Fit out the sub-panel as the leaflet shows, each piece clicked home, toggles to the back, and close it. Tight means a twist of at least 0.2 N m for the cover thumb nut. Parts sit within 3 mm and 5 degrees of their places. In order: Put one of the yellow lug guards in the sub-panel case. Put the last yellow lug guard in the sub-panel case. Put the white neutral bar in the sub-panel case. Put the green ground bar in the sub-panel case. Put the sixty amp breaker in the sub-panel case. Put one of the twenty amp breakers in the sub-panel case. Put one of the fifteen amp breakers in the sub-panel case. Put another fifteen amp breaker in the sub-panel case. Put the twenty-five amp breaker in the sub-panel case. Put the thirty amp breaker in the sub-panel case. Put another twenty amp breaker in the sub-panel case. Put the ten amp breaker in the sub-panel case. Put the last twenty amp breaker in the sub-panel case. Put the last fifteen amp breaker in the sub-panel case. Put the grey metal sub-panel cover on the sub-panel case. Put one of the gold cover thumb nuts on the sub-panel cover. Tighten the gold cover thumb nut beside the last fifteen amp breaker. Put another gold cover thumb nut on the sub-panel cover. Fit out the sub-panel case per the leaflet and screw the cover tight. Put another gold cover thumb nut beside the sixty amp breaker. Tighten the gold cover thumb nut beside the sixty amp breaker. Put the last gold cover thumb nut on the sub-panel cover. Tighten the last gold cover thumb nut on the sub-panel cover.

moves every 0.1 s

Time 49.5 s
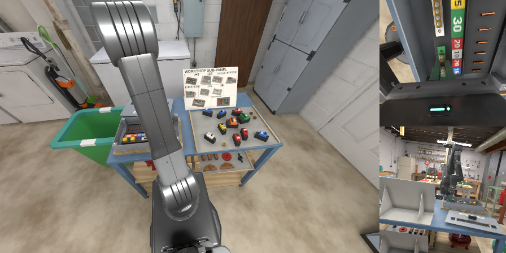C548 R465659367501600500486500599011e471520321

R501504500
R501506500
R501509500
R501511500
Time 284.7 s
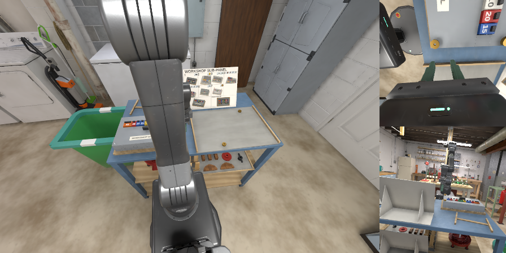C548 R496638366500600500481500598038e488512301

R550500533500495500500
R552500534500495499500
R553500534500494499500
R553500535501494499500
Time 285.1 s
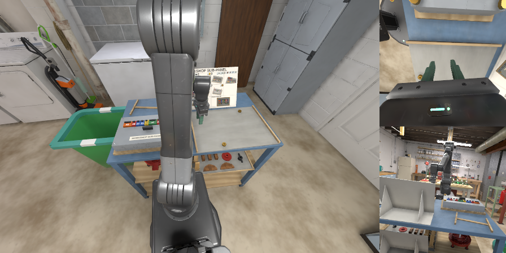C548 R518638381499600499473500596038e494516315

R554500535501494499500
R553500535500494499500
R553500535500494499500
R553500534501494499500
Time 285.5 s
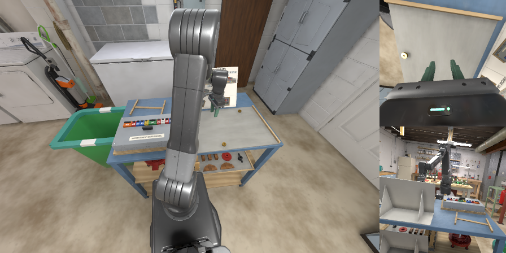C548 R541638397500600500464500593038e504523330

R552500534501494500500
R552500534500494500500
R552500534500494499500
R552499534501494499500
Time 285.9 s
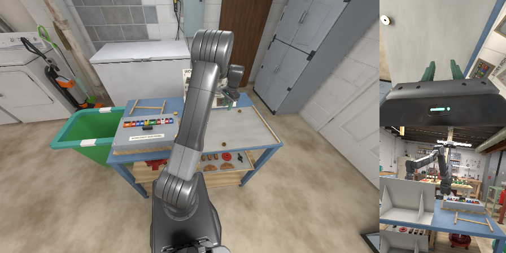C548 R565639412500600499456500590038e517534344

R552499534501494499500
R552499533501495499500
R550499532500495500500
R546500530500495500500
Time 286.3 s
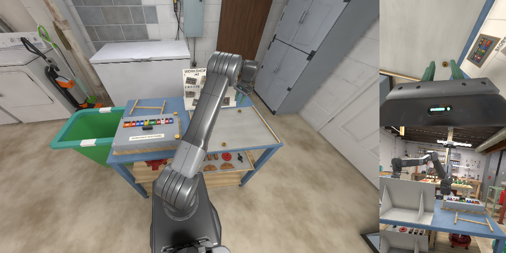C548 R587638427499600499448500586038e530552356

R537507524501496499500
R526513517501497499500
R513521509
R505528503
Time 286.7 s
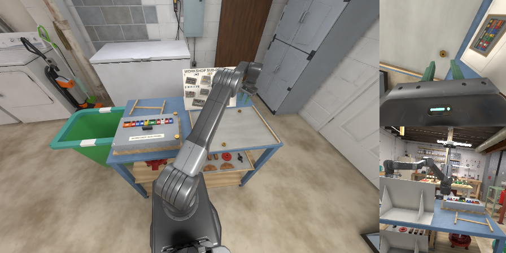C548 R597646434500600499445500584038e538568364

R501530500
R500529499
R499524499
R499517499
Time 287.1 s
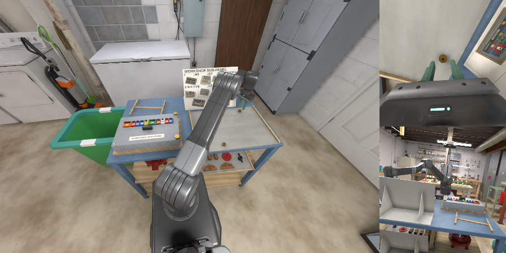C548 R597658434500600500445500584038e539573366

R499508499
hold
hold
R499499499500499500500
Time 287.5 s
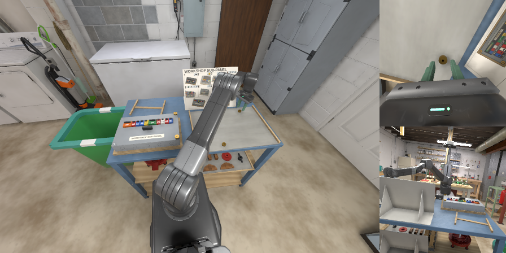C548 R597660434500600500445500584038e540574367

R499499499
hold
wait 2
R499498498
R498498498
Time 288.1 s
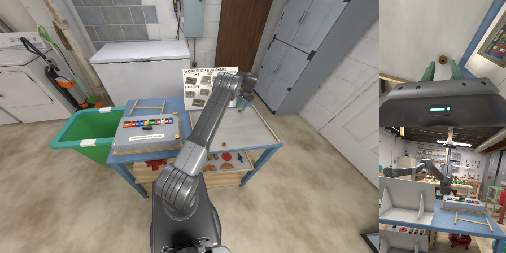C548 R597660434500600500445500583038e540574366

hold
R499498499
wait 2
R500506499500498500500
R500513500500497500500
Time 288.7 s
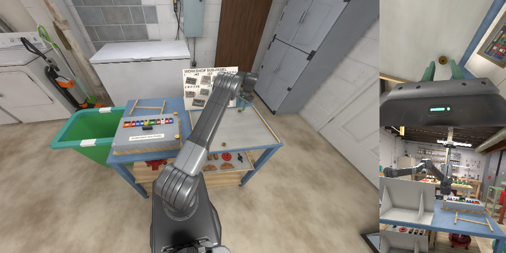C548 R597661434500600500444500583038e540574367

R500517500
R500516499
R500509499
hold
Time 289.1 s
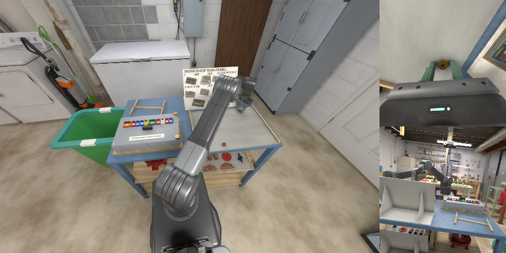C548 R597667434500600499442500582038e540578368

R499499499
R499499498501500500462
R499499499
hold
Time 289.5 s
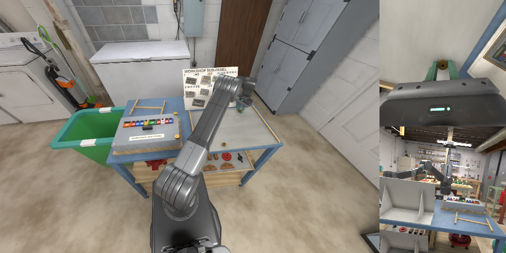C548 R597667434500600500442500582025e541577368

hold
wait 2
R499492499
R499483499
R499470499
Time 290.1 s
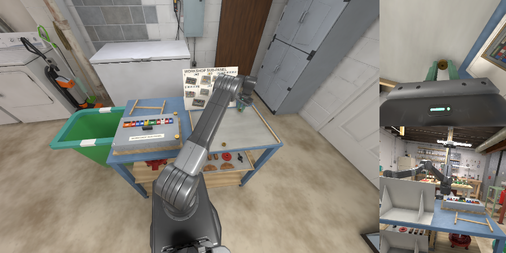C548 R597664434500600500442500582025e540575367

R499461498
R499456499
R499455499
R497461499499498500500
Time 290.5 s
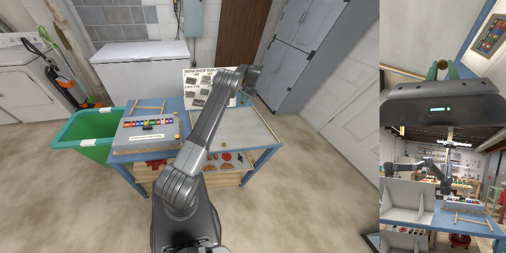C548 R597646435500600501442500582025e538569364

R493469497499495500500
R482481495500489500500
R469491494501481500500
R454497492500471500500
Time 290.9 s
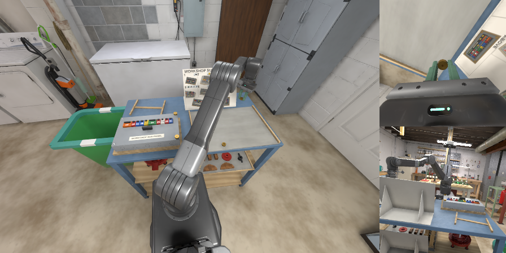C548 R590637433500600500429500570025e533560361

R444498489500464500500
R439498488500461500500
R437498488500461500500
R437499488499460500500
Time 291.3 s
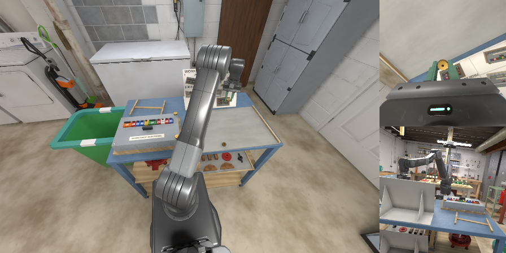C548 R564637428500600501402500520025e519544354

R437499488499460500500
R437499488500460501500
R437498488500460501500
R438498488500460500500
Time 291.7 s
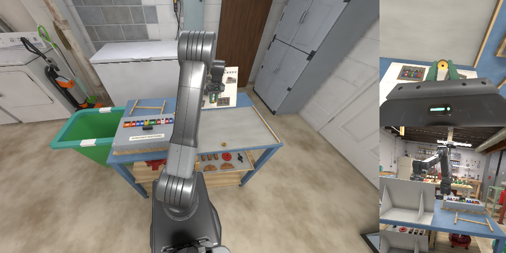C548 R537637423500600500408500460025e505535348

R438499488500460500500
R437499488500460501500
R437499488500460501500
R437499488500460500500
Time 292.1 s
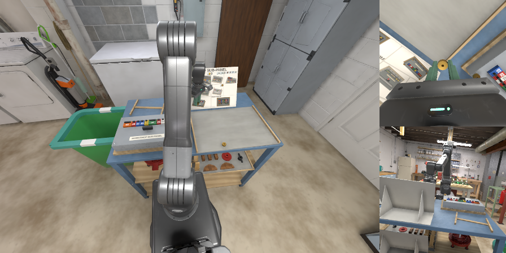C548 R509637418500600500449500414025e492529341

R438499488500459500500
R438499488499459501500
R438499488499460501500
R438499488500460501500
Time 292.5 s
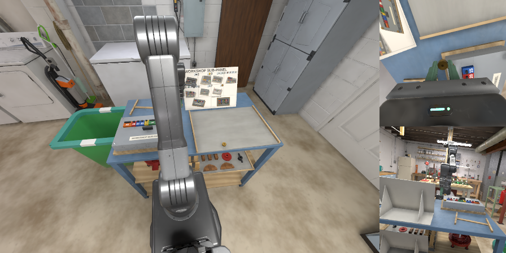C548 R482637413500600499509499400025e480526336

R438499488500460501500
R438499488500460501500
R438499489500460501500
R438499489500460501500
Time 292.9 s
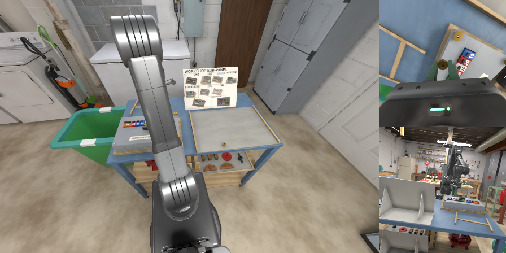C548 R454637408500600500565500424025e469526333

R438500488500460500500
R438499488500460500500
R438499488500460501500
R439499489500460501500
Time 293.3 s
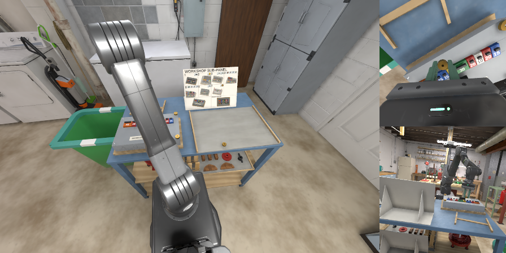C548 R427637402501600500597499476025e457529330

R439500489500460501500
R440499489500461501500
R443499489500463501500
R453500491500469501500
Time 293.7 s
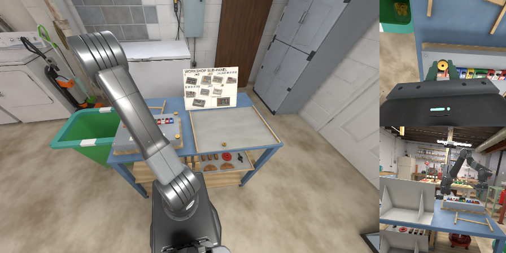C548 R400637397501600500594499535025e445534329

R464503493500476501500
R479511496500486501500
R491518498500493500500
R499516499
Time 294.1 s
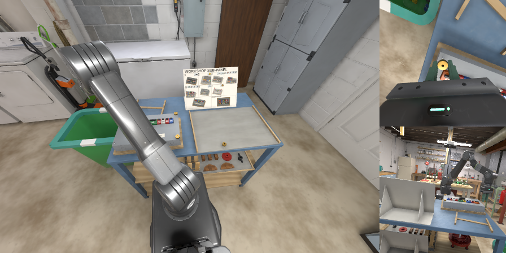C548 R389642395501600500582500557025e438539330

R501509499
R501503499
hold
hold
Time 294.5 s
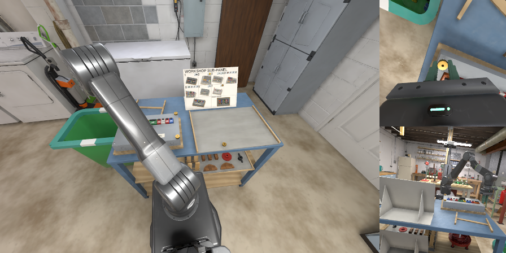C548 R389645395501600500582500557025e437540331

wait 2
R502499500
R503499500
R503499500
hold
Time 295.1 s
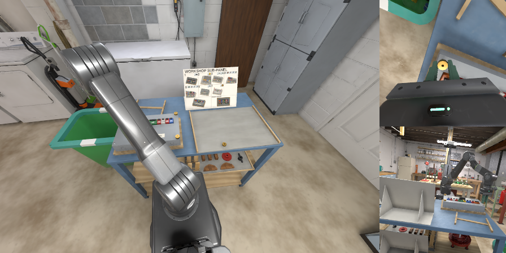C548 R390645396501600500582500557025e437540331

hold
R501503499
R501507499
R501507499
R501505499
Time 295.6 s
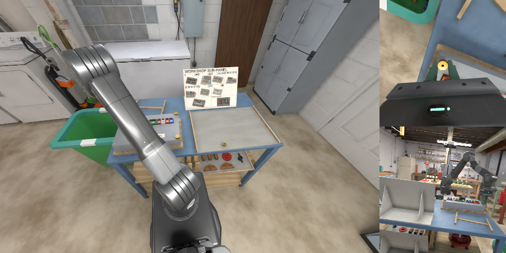C548 R390647396501600500582500557025e436541331

hold
hold
hold
R502502500
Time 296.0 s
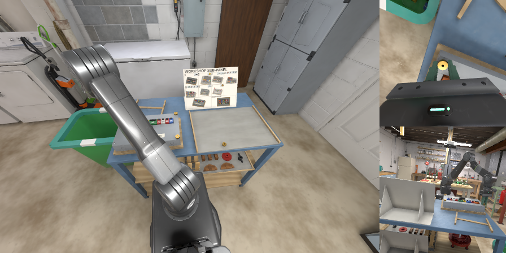C548 R390648396500600500582500557025e436541332

R501504500
R501503499
hold
hold
R501501499500514500500
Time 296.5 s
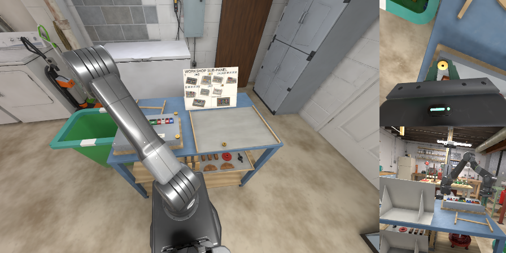C548 R390649396500600500582500557025e436542332

R501501499500529500500
R501501500500543500500
R501501500500554500500
R501501500501558500500
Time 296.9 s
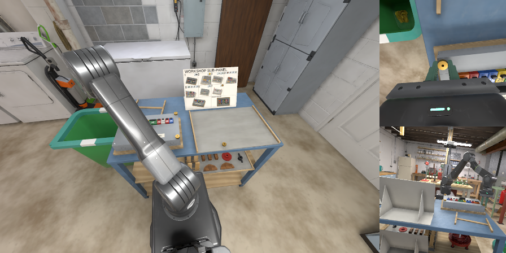C548 R389649396500600499600500500025e436542332

R501501500501559500500
R501501500500560500500
R501501500500560500500
R501501500501559500500
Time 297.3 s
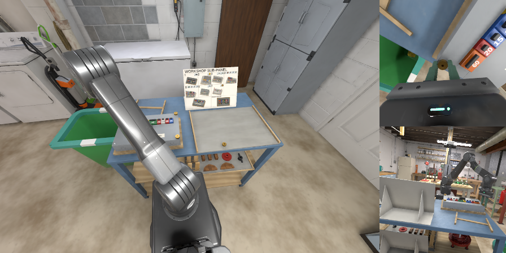C548 R389649396500600500563500422025e436542332

R501501500501559500500
R501501500500559500500
R501501500500559500500
R501501500501560500500
